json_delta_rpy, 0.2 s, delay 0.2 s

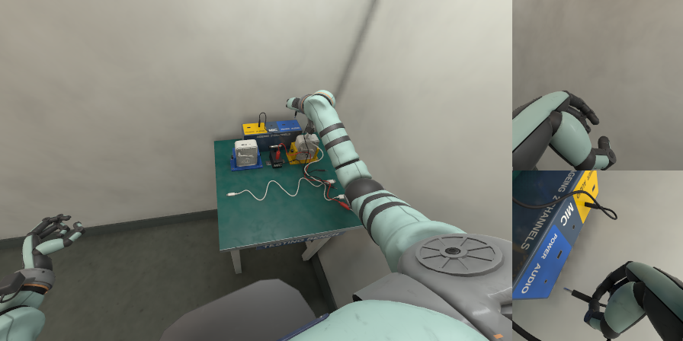R 682 -443 980, 53 -62 -58, 78 63 3, 0, tips 15 32 91, 16 45 93, 5 38 52. L 439 278 970, 70 -69 -19, -71 -71 -4, 12, tips 14 -22 91, 15 -56 92, 5 -36 62. Base. Head -21 45. Camera 122 -30 1386, 58 -26 -77, -36 -93 4

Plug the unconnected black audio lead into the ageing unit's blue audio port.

{"right": {"position": {"x": 0.2, "y": 0.0, "z": -3.4}, "rotation": {"roll": -0.1, "pitch": -0.2, "yaw": 0.0}}}
